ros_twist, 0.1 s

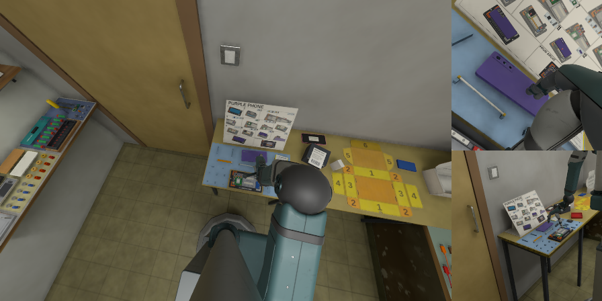R 59 534 55, 0 0 -100, 2 100 0, 96, tips 16 -13 123, 21 102 125, 4 107 125. Base. Head 100 66. Camera -71 232 908, -7 40 -91, 98 18 0

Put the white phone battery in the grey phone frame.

twist: {linear: {x: 0.000, y: 0.000, z: 0.000}, angular: {x: 0.00, y: 0.00, z: 0.00}}
gripper: {position: 0.096}
thumb: {thumb_x: 0.000, thumb_y: 0.000, thumb_z: 0.000}
index: {index_x: 0.000, index_y: 0.000, index_z: 0.000}
middle: {middle_x: 0.000, middle_y: 0.000, middle_z: 0.000}
cmd_vel: {linear: {x: 0.241, y: 0.000}, angular: {z: -0.01}}
head: {pan: 0.00, tilt: 0.00}
